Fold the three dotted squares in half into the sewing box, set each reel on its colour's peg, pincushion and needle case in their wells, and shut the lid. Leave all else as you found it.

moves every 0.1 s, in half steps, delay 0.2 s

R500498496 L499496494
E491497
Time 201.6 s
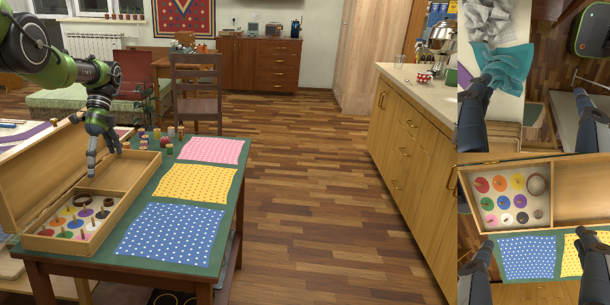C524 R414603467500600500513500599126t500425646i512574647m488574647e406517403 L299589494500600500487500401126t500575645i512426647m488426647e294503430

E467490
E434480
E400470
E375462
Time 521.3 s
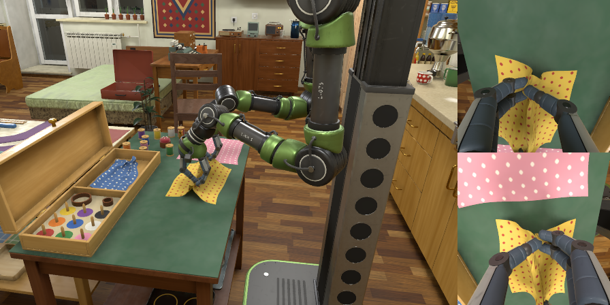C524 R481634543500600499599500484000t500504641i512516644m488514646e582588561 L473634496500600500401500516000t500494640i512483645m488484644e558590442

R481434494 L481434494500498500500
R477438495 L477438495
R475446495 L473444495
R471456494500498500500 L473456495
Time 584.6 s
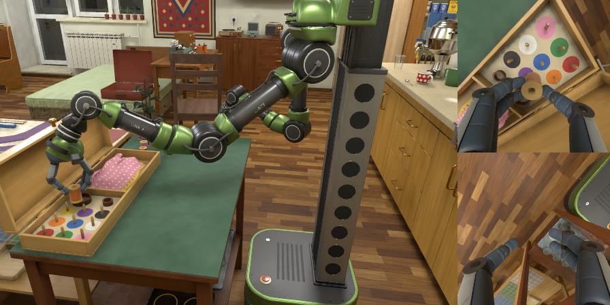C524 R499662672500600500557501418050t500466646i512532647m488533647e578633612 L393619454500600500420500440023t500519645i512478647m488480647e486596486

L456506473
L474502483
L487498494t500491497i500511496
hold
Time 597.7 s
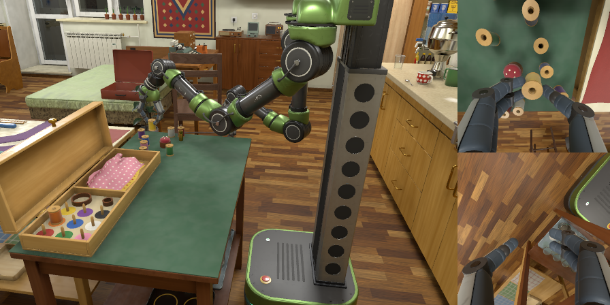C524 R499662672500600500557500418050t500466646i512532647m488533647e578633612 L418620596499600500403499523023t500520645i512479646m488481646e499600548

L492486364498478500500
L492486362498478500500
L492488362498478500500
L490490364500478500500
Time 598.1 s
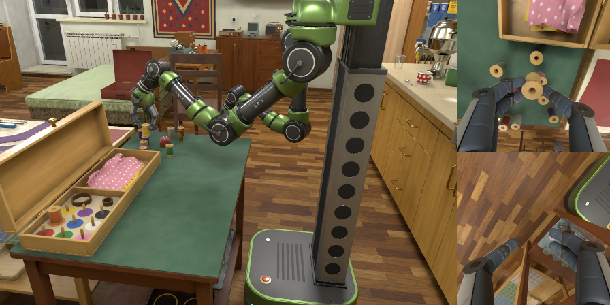C524 R499662672500600500557500418050t500466646i512532647m488533647e578633612 L416617571500600500400500509023t500520645i512479646m488481646e499607536

L491492368500478500500
L490494376500478500500
L489496382498478498500
L485496387498478498500
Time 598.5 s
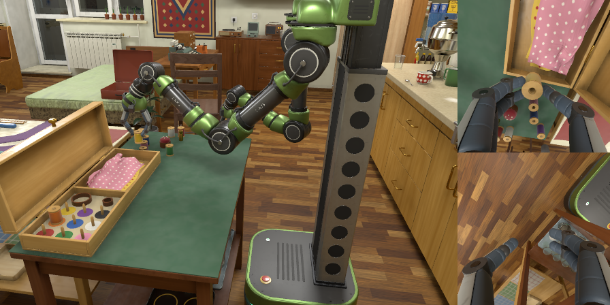C524 R499662672500600500557500418050t500466646i512532647m488533647e578633612 L415616551500600501400500498023t500520645i512479646m488481646e499610528

L484498389498480500500
L479498388500478500500
L475500386500478500500
L469500383500476500500
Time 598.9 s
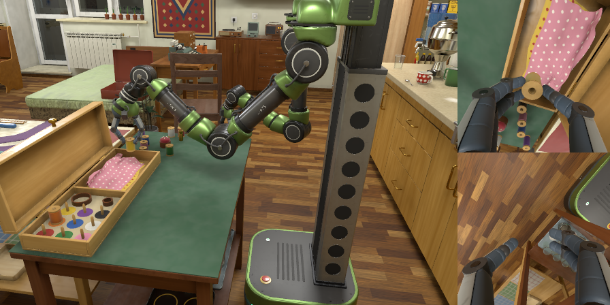C524 R499662672500600500557500418050t500466646i512532647m488533647e578633612 L411616529500600500401500484023t500520645i512479646m488481646e497611518

L466502381498476500500
L462504380498474500500
L460504380498474500500
L458502382500474502500
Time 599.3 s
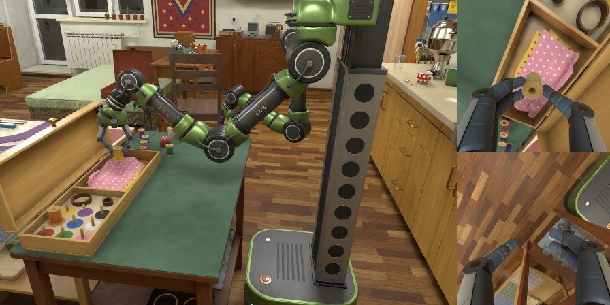C524 R499662672500600500557500418050t500466646i512533647m488533647e578633612 L406616509501600500405501470023t500520645i512479646m488481646e494608510

L457502387500476502500
L457504391500476502500
L456504395498478500500
L459504402498480500500
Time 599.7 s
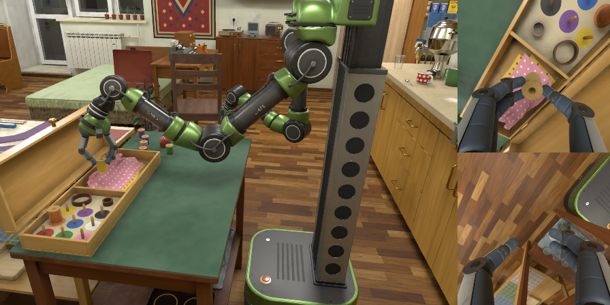C524 R499662672500600500557501418050t500466646i512532647m488533647e578633612 L398617490501600500410501456023t500520645i512479646m488481646e489603502

L460504408498482500500
L463506420500484502500
L466506428500486502500
L472506439498490502500
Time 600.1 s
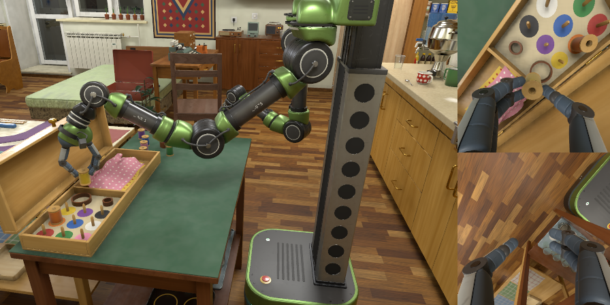C524 R499662672500600500557501418050t500466646i512532647m488533647e578633612 L391618476501600500415501447023t500520645i512479646m488481646e485598497

L475506451498494502500
L479506460
L482508470
L485510478
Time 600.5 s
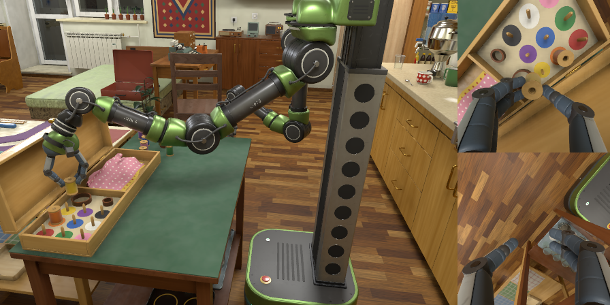C524 R499662672500600500557501418050t500466646i512532647m488533647e578633612 L386620465500600500418500442023t500520645i512479646m488481646e480591491

L490512485
L495514491
L499516496
L502512500
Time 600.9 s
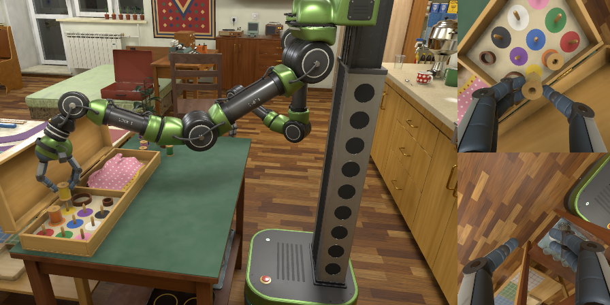C524 R499662672500600500557501418050t500466646i512532647m488533647e578633612 L383622462500600500418500442023t500520645i512479646m488481646e479589489

hold
hold
hold
hold
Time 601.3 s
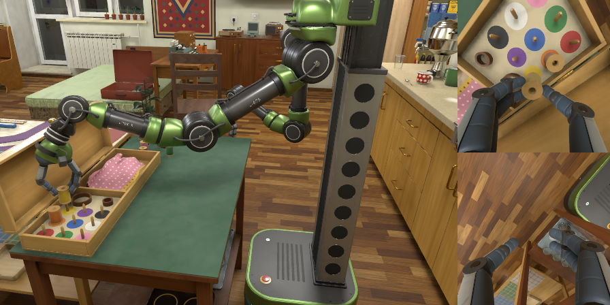C524 R499662672500600500557501418050t500466646i512532647m488533647e578633612 L383624461500600500418500442023t500520645i512479646m488481646e480589489

hold
L502498502
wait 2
L502502502
L502508502
L502514502
L502518500
L502522500
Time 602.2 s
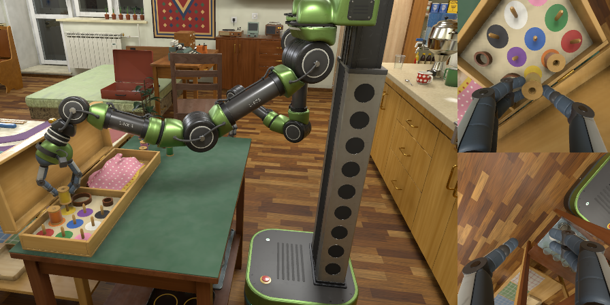C524 R499662672500600500557501418050t500466646i512532647m488533647e578633612 L383625462500600500418500442023t500520645i512479646m488481646e480590489

L502522500
L502522500
L502520500
L504518499
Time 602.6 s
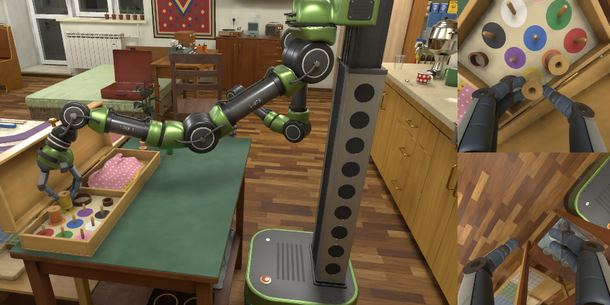C524 R499662672500600500557501418050t500466646i512532647m488533647e578633612 L383629461500600500418500442023t500520645i512479646m488481646e481591490

L502514500
hold
L502502502
hold
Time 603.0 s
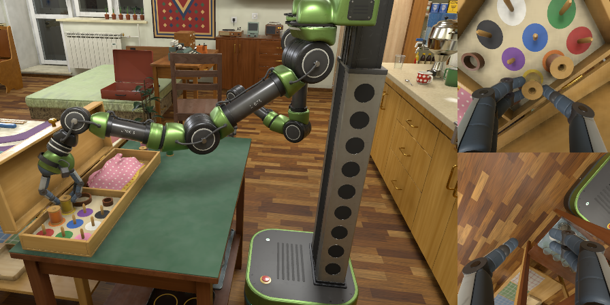C524 R499662672500600500557501418050t500466646i512532647m488533647e578633612 L383632461500600500418500442023t500520645i512479646m488481646e481591490

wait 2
Lt500492498i500507498m500506499
Lt500497499i500502499m500502499
Lt500501500i500499500m500499500
Lt500502500i500498500m500498500
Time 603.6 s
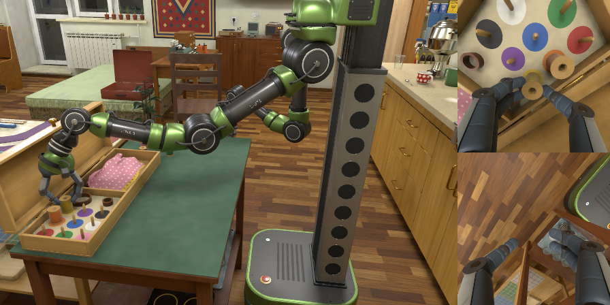C524 R499662672500600500557501418050t500466646i512533647m488533647e578633612 L383632461500600500418500442023t500520645i512479646m488481646e481591490

Lt500503500i500497500m500497500
Lt500504500i500496500m500496500
hold
L502498500t500503500i500499500m500497500
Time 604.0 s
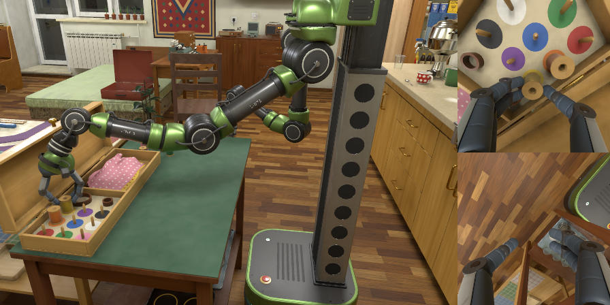C524 R499662672500600500557501418050t500466646i512532647m488533647e578633612 L383633461500600500418500442030t500523646i512475646m488477646e481591490

Lt500502500
hold
Lt500501500
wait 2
L502484502
L504470501
L504456501
L504456503
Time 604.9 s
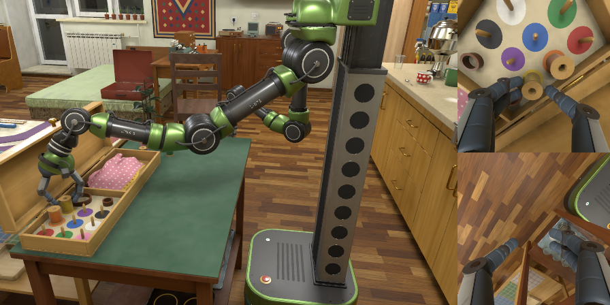C524 R499662672500600500557501418050t500466646i512532647m488533647e578633612 L383632461500600500418500442035t500527646i512474646m488474646e481591490

L507464507
L510474515500502500500
L518482528500504500500
L524484541500508500500
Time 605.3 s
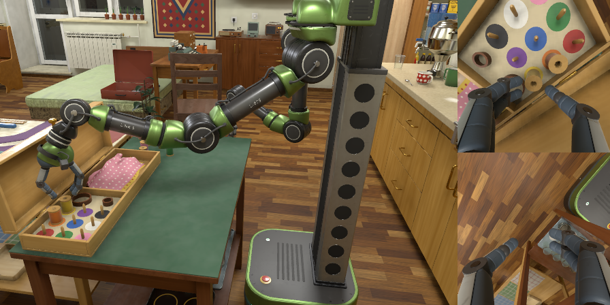C524 R499662672500600500557501418050t500466646i512532647m488533647e578633612 L384625462500600500418500442035t500527646i512474646m488474646e481591490

L530486557500510500500
L535486570500512500500m500499500
L541488583500514500500
L546490591500518498500
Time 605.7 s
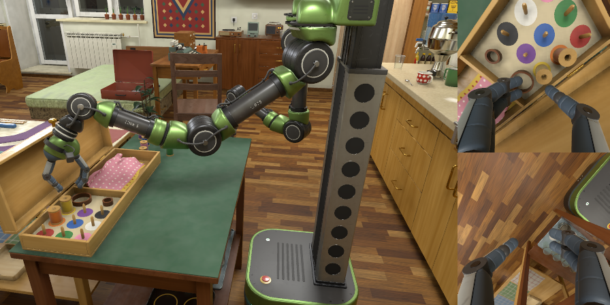C524 R499662672500600500557501418050t500466646i512532647m488533647e578633612 L387623469499600500416499446035t500527646i512474646m488474646e484596494

L549490600502520498500
L552490608502522498500
L555492614502522500500
L558492620500522500500t500501500i500499500
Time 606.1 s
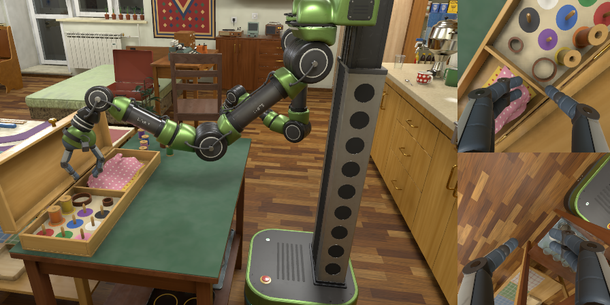C524 R499662672500600500557501418050t500466646i512532647m488533647e578633612 L395621485500600500411500455036t500527646i512474646m488474646e489604501

L558494623500524500500
L559492625500524498500
L557494626500526498500
L557494626502524498500
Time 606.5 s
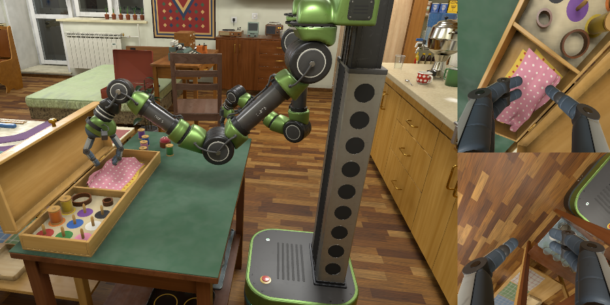C524 R499662672500600500557500418050t500466646i512532647m488533647e578633612 L404620505499600499405499467037t500528646i512473646m488474646e496610510

L555496624502526498500
L552496620502524500500
L548498617500524500500
L545498611500524500500
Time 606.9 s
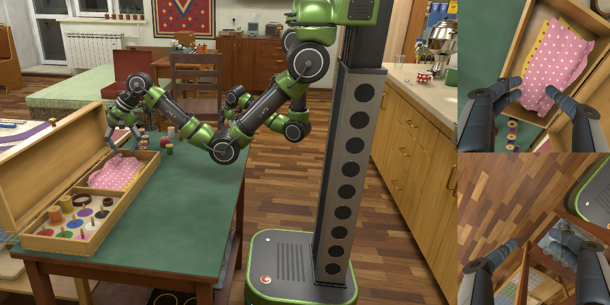C524 R499662672500600500557500418050t500466646i512532647m488533647e578633612 L412619524500600500402500480037t500528646i512473646m488474646e500613516

L543498609500524500500
L541498610502524500500
L541502616502526498500
L542502622502528498500
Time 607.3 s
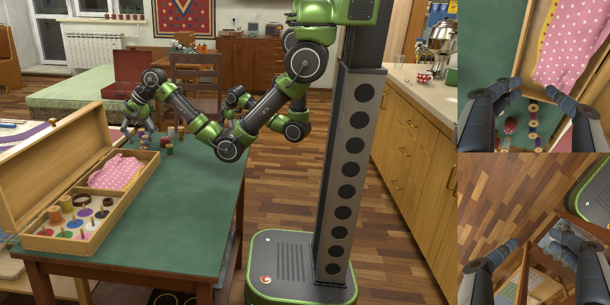C524 R499662672500600500557500418050t500466646i512532647m488533647e578633612 L420619543499600499400499494037t500528646i512473646m488474646e504615524

L543504628500532500500
L543502630500532500500
L543504631502534500500
L544504633502534500500
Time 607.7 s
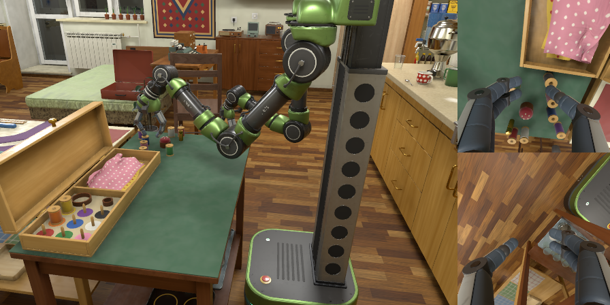C524 R499662672500600500557500418050t500466646i512532647m488533647e578633612 L428620567500600499401500513037t500528646i512473646m488474646e508614534

L543506631502534500500
L541508630502534500500
L538508624502532500500
L538508618502530500500
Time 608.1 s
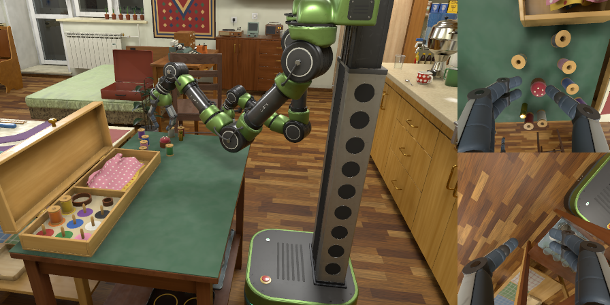C524 R499662672500600500557500418050t500466646i512532647m488533647e578633612 L435621589500600499405500532037t500528646i512473646m488474646e510612543

L535508610502528502500
L531508601502524502500
L528510587502522502500
L522510576502518500500
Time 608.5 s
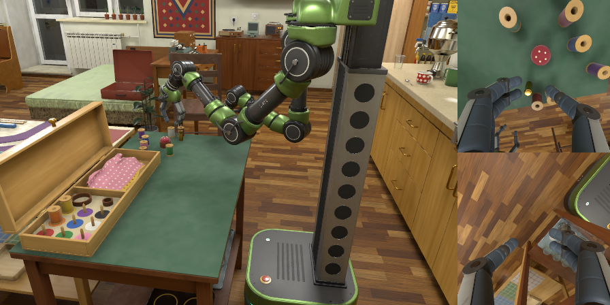C524 R499662672500600500557500418050t500466646i512532647m488533647e578633612 L441623610500600500412500548037t500528646i512473646m488474647e511608551

L518512560500514500500
L512514547500508500500
L508518531
L505524520502502500500
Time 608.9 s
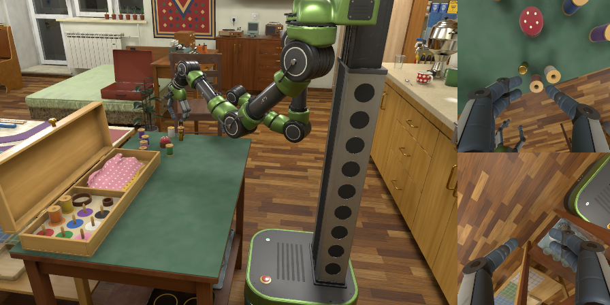C524 R499662672500600500557500418050t500466646i512532647m488533647e578633612 L444624621500600499417500556037t500528646i512473646m488474647e512606555

L504526512
L503526508
L503518504
hold
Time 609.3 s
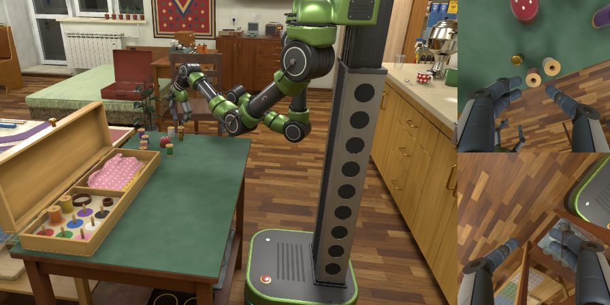C524 R499662672500600500557500418050t500466646i512532647m488533647e578633612 L445629626500600500419501558037t500528646i512473646m488474647e513605557

hold
hold
hold
hold
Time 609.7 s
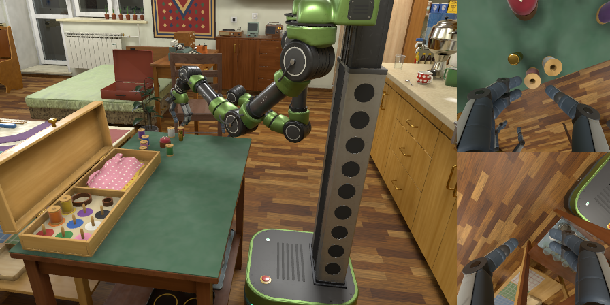C524 R499662672500600500557500418050t500466646i512532647m488533647e578633612 L445631627500600500419500558037t500528646i512473646m488474646e513605556

hold
L499498496
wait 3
L502508498
L502518498
L504530497
L504534497
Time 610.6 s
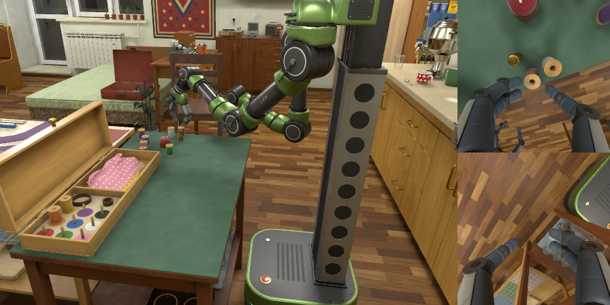C524 R499662672500600500557500418050t500466646i512532647m488533647e578633612 L445631627500600500419500558037t500528646i512473646m488474647e513606556

L504532497
L502526500
L502516500
hold
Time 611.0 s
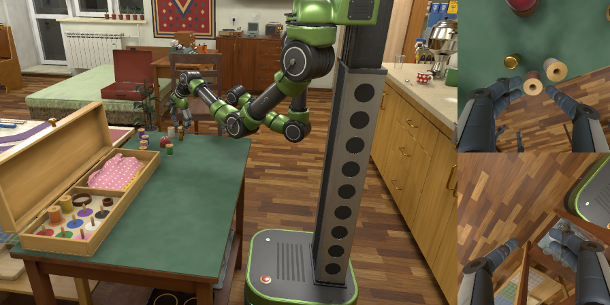C524 R499662672500600500557500418050t500466646i512532647m488533647e578633612 L445637627500600500419500558037t500528646i512473646m488474647e514607555

hold
hold
hold
Lt500495500i500505500m500505500
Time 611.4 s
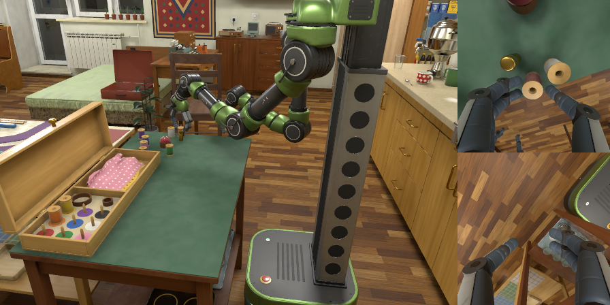C524 R499662672500600500557500418050t500466646i512532647m488533647e578633612 L445639627500600500419500558037t500528646i512473646m488474647e514607555

hold
Lt500495500m500505500
Lt500494500i500505500m500505500
Lt500495500i500505500m500505500
Lt500499500i500501500m500505500
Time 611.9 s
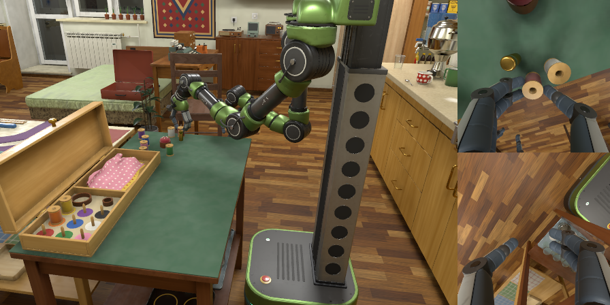C524 R499662672500600500557500418050t500466646i512532647m488533647e578633612 L445639627500600500419500558028t500523646i512478646m488478646e514607555

Lt500497498i500502499m500502499
Lt500492497i500505498m500504498
L502500498t500489496i500507498m500506498
Lt500492497i500506498m500505498
Lt500493498i500507498
